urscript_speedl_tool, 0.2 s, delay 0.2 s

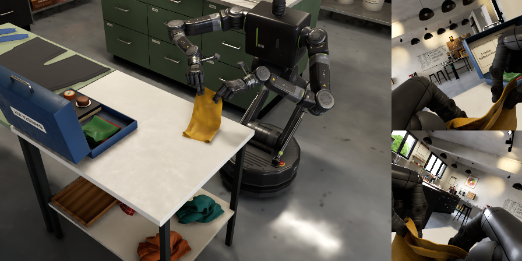R 51 918 1459, 14 73 -67, -13 -66 -74, 0, tips 15 37 126, 24 52 126, 7 50 127, -10 43 56, -22 42 51. L 118 925 1413, -64 74 -21, 54 63 56, 0, tips 12 -38 125, 25 -48 125, 5 -51 125, -10 -43 56, -22 -42 51. Base. Camera 1044, 2 61 79, 100 -3 0

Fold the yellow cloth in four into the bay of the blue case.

speedl(in_tool([-0.024, 0.118, -0.050, 0.17, 0.04, 0.12]), a=5) # right
rq_move(255) # right
set_thumb([-0.002, 0.000, 0.000]) # right
set_index([0.000, 0.000, 0.000]) # right
set_middle([0.003, 0.000, 0.000]) # right
set_ring([0.000, 0.000, 0.000]) # right
set_little([0.000, 0.000, 0.000]) # right
speedl(in_tool([0.001, -0.120, -0.033, -0.15, 0.07, -0.02]), a=5) # left
rq_move(254) # left
set_thumb([0.000, 0.000, 0.000]) # left
set_index([0.000, 0.000, 0.000]) # left
set_middle([0.000, 0.000, 0.000]) # left
set_ring([0.000, 0.000, 0.000]) # left
set_little([0.000, 0.000, 0.000]) # left
set_base([0.000, 0.000, 0.00])
